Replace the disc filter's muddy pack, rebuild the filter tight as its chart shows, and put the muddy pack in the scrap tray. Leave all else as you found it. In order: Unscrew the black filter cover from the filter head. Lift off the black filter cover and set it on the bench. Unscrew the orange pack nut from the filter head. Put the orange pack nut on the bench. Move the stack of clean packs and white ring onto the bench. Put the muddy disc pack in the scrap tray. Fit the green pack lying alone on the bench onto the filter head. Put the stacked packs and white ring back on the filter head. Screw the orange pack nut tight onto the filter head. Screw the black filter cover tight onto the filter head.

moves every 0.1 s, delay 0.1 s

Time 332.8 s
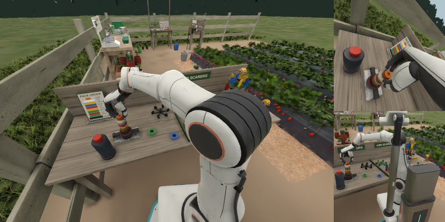C543 R429619368500600499407500536038t521536676i534596678m509596678r486557594l470556584e524535280

Rt500504500i500494500m500496500
Ri500494500m500496500
Rt500504500i500494500m500496500
Rt500504500i500494500m500496500
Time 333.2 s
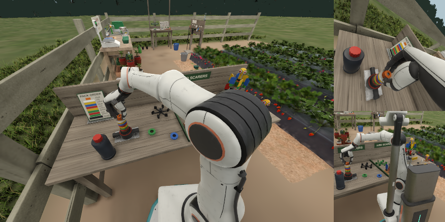C543 R429619368500600499407500536028t521541677i534589678m509592678r486557594l470556584e524535280

Rt500504500i500500499m500496500
Rt500501500m500495500
Rt501513496i498490497m499495497r500500498l500500499
R502499499501498500500t502524492i498484496m499490495r500500496l501500496
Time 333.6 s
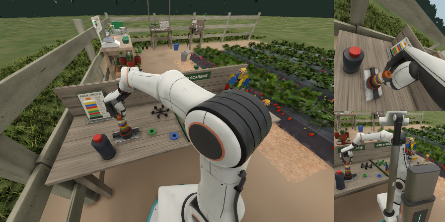C543 R429619368500600499407500536024t521543677i534589678m509589678r486557594l470556584e524535280

R502499499501488500500t503530489i497481494m499486493r500500496
R502499500500478500500t503527491i497483495m500488495r500500496l501501496
R501498501499472500500t503530489i496482494m500486494r500500496l501501496
R501498500499471500500t502533487i496480493m500485493r500500496
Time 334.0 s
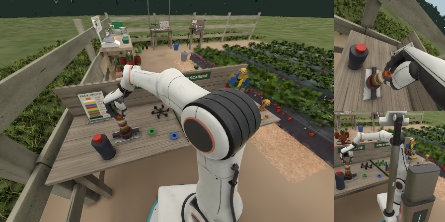C543 R429619368500600500401500514019t523546676i534586678m508587677r486557589l470556580e522536283

R501499500500471500500t501535486i496479492m500484493r500501496l500501497
R501499500500472499500r500501496l500501497
R501499500499472499500r499501496l500501497
R501499500499471499500
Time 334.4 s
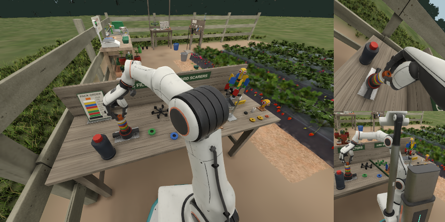C543 R429619368500600501404500471019t523546676i534586678m509587677r486558584l470558575e517541294

R501499499499471500500r499501497l500501498
R501499499499474499500
R501499499499484499500
Rt501535486r500502499l500501499
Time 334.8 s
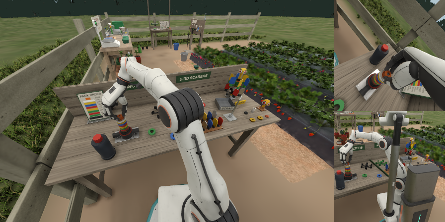C543 R429619368500600500423500436019t523546676i534586678m509587677r486558581l469559573e509549306

R501499499500499500500
Rt500529489i497483494m499487494r500502499l500501499
Rt499524492i497485495m500490496r500502499
hold
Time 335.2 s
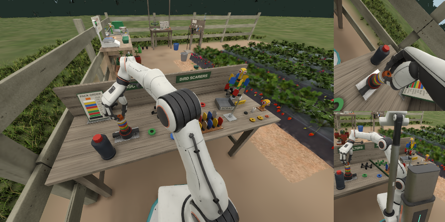C543 R429619368499600500424500434019t523546676i534586678m508587677r486560580l469560572e508551307

hold
R500501498t499512497i499493498m500495498
R500502498t500501500i501500500m499500500r500499500
R499503498500502499500t501500500i500501500m500501500
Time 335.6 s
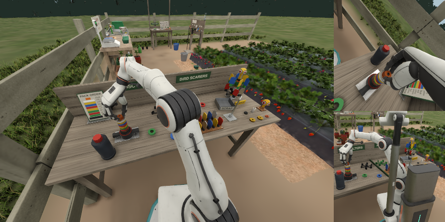C543 R429619368500600500424500435020t522545676i535586678m509587677r486561579l469560572e508551307

R497503498500505499500t500500499i500502500m500502500
R487501499500506500500t500500499i499503500m500503500
R477500500500506501500t500500499i500503500m500505501
R472499495500506501500t499499499i500508500m500506501r500500504l501498505
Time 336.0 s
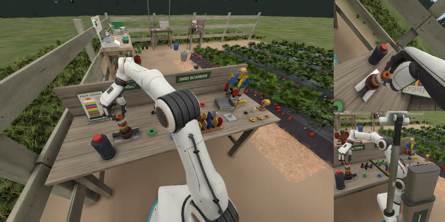C543 R425619369501600500420501440032t523536677i534588678m508589677r486560579l469560572e507551307

R474498488500506501500t499504499i500506500r500498505l500499505
R484498480500506501500t502508499r500496507l501497508
R496498475500506501500t505509499i499501500r500498508l500499505
R509497478500507501500t508507500l502497505
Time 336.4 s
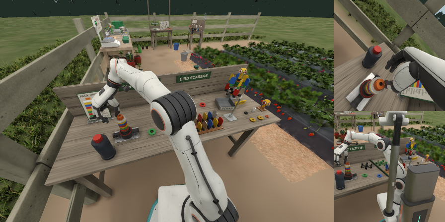C543 R417619364501600500415501447036t514537676i534595678m508594678r486557586l469557579e505551305

R520499486501507501500t509501501m501501500r500501505l501498504
R524498500500507501500t504499501r500500503l501499504
R522499511500506501500t502497501r500500503l500500502
R513499518500506500500t498496501
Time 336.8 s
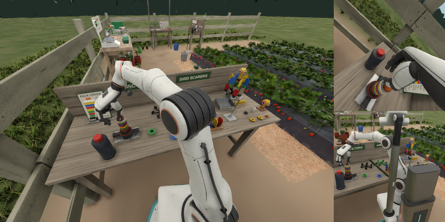C543 R423619360500600500410500455030t526543676i534595678m509595678r486557593l470555584e511544297

R505499522500506500500t494494501
R494499522500506500500t491494501
R486499519501505500500t487496500
R478500509501505500500t486504498
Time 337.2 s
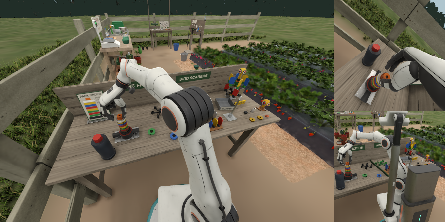C543 R425619368500600499407500463042t530532678i534595678m509595678r486557594l470555584e512545300

R475499498501506501500t491509498
R481498486501506501500t497510498
R490497478501506501500t502509499
R503497478501506501500t505505499
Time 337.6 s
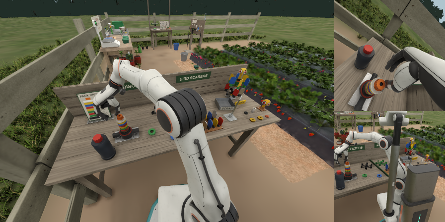C543 R416619368501600499404501471037t513536676i534595678m509595678r486557594l470555584e509546300

R515499482501506501500t508502500
R522499493500506501500t507498501
R524499505500506501500t505493502
R519500515500506500500t502491503
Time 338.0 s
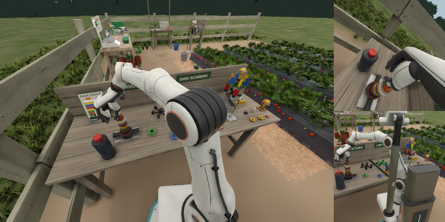C543 R421618362500600500402500481027t524546674i534595678m509595678r486557594l470555584e515541292

R512499521500506500500t497490503
R501500523500505500500t493490502
R492501524501505500500t488491501
R482500517501506500500t487500499
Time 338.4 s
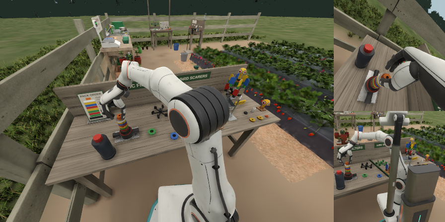C543 R424618370500600499401500490044t530530678i534595678m509595678r486557594l470555584e516541294

R476499506501506500500t489508499
R478498492501505500500t495510499
R484498482501506501500t500511499
R497498477501506501500t505510499
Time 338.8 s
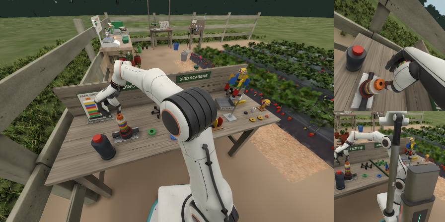C543 R416619371501600499400501498041t512533677i534595678m509595678r486557594l470555584e512543296

R509498477500506501500t509506499
R520499487500507501500t510498501
R525500497500507501500t508493502
R523500509500506500500t504489502
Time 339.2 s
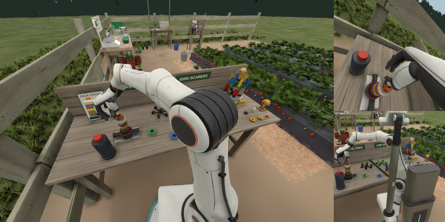C543 R420618364500600500400500508025t523549674i534595678m509595678r486557594l470555584e517538288

R517500518500506500500t499488502
R507500523501506500500t493489502
R498499524501505500500t489493501
R487499520501505500500t488501500
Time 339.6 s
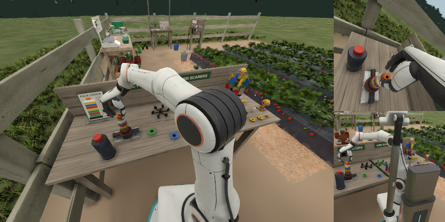C543 R425618371500600499401500517044t529529678i534595678m509595678r486557594l470555584e519538287

R479499512501506500500t491508499
R477499498500506500500t496511499
R480498488501506500500t501512499
R490498479501506501500t505510499
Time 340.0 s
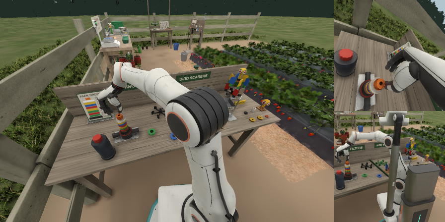C543 R417618374501600499403501525040t512533677i534595678m509595678r486557594l470555584e515540291

R503498475501506501500t509505500
R516499481500506501500t509499501
R524500490500506501500t507493501
R524500503500504500500t503490502
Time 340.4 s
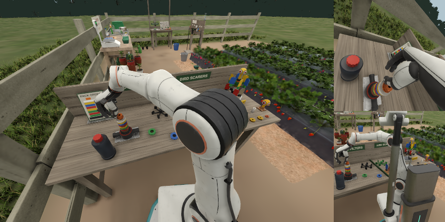C543 R419617367500600500406500534025t523549675i534595678m509595678r486557594l470555584e519537284

R521500511t498487502
R513500511t493489502
Rt489493501
Rt490498500
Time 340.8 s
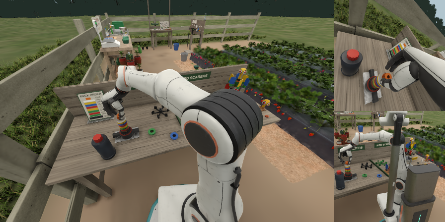C543 R426618369500600500407500536040t527534677i534595678m509595678r486557594l470555584e522536282

Rt492501499
Rt493504499
Rt495505499
Rt497506499
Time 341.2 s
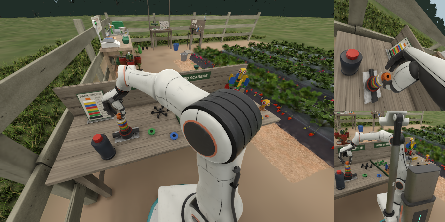C543 R426618369500600499407500536042t520532677i534595678m509595678r486557594l470555584e522536282

R501499503t498507499
R501497512t499508499
R497497519t499509499
R489498521t500510499
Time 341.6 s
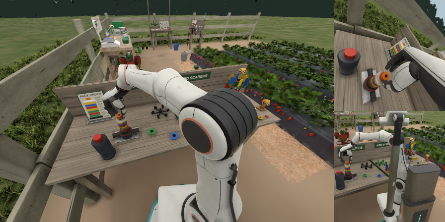C543 R426617373500600500407500536040t518533677i534595678m509595678r486557594l470555584e521536283

R480498514t502509499
R472498498t503505499
R475498480t503498500
R490498467t502496501
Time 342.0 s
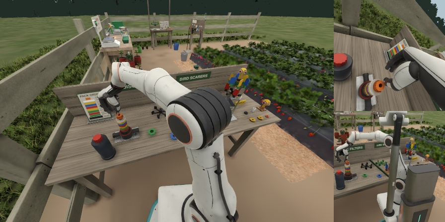C543 R416617375501600499407501536031t519543676i534595678m509595678r486557594l470555584e516539289

R508498467
R523498480t501497501
R529499497
R524499511
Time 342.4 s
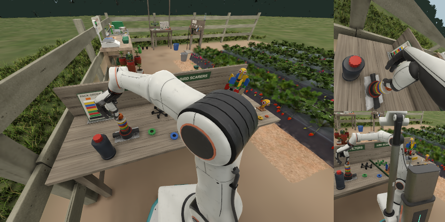C543 R421617365500600500407500536035t522538677i534595678m509595678r486557594l470555584e521536281

R514499516
R507499511t497501499
hold
R501500502t494504498
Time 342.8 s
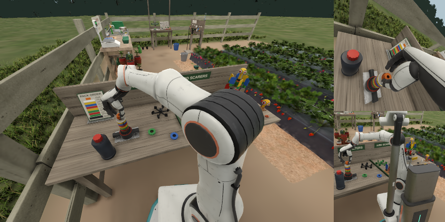C543 R426617369500600499407500536039t524534677i534595678m509595678r486557594l470555584e522536282

Rt494505499
Rt495506499
Rt495507499
Rt497505499i500499500
